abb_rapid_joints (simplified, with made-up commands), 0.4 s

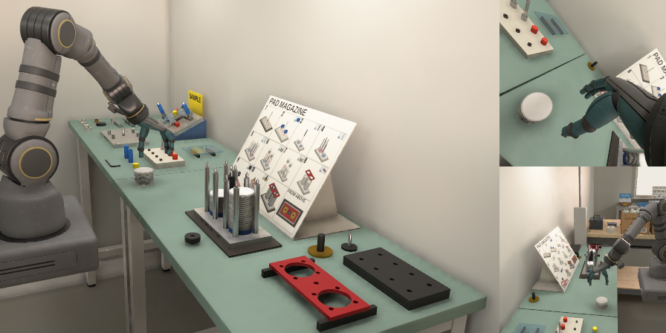R joints -15 10 31 117 -52 35 77, 410 265 956, 0 -1 -100, 99 11 0, 69, tips 13 -2 105, 20 80 105, 5 80 105. Torso joints 526. Base. Camera 8 -1090 1340, 44 85 -29, 89 -46 3
MoveAbsJ [-15.3,10.2,30.8,117.1,-52.4,34.9,76.9], v10, fine, tool0;
g_MoveTo 68.7;
Set_thumb [12.8,-1.5,104.6];
Set_index [20.2,79.9,105.5];
Set_middle [5.2,79.7,105.3];
Set_torso [525.5];
Set_base [0.0,0.0,0.0];

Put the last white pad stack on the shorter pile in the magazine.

MoveAbsJ [-24.4,18.9,30.3,113.8,-63.6,38.7,91.8], v150, fine, tool0;
Set_thumb [12.9,-0.9,104.6];
Set_index [20.2,80.1,105.4];
Set_middle [5.2,79.9,105.3];
